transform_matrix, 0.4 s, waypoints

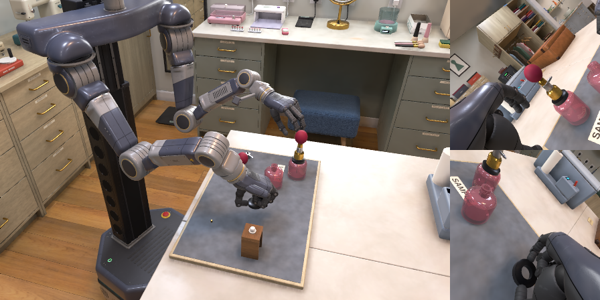R 637 -103 62, 0 1 -100, 73 68 0, 23, tips 16 21 107, 17 73 107, 6 44 66, -10 40 59, -21 39 53. L 574 211 126, 57 1 -82, -79 27 -54, 60, tips 15 -9 125, 24 -84 126, 6 -84 125, -10 -40 66, -21 -39 60. Base. Camera 1031 -755 767, -50 66 -56, 80 60 -1
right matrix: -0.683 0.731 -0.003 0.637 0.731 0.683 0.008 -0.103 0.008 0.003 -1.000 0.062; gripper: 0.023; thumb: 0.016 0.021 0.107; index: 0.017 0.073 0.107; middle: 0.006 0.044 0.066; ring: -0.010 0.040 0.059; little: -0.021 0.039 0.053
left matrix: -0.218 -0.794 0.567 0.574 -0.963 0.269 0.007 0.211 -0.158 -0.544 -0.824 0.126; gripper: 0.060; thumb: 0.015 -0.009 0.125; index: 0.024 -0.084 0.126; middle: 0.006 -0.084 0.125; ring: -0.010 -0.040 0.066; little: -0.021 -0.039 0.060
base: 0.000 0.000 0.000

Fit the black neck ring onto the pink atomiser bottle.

right matrix: -0.678 0.735 0.000 0.620 0.735 0.678 -0.002 -0.024 -0.001 -0.002 -1.000 0.104; gripper: 0.008; thumb: 0.017 0.027 0.105; index: 0.018 0.067 0.106; middle: 0.006 0.045 0.062; ring: -0.010 0.041 0.057; little: -0.021 0.040 0.051
left matrix: -0.218 -0.794 0.567 0.574 -0.963 0.269 0.007 0.211 -0.158 -0.545 -0.824 0.126; middle: 0.007 -0.084 0.125; ring: -0.010 -0.041 0.066
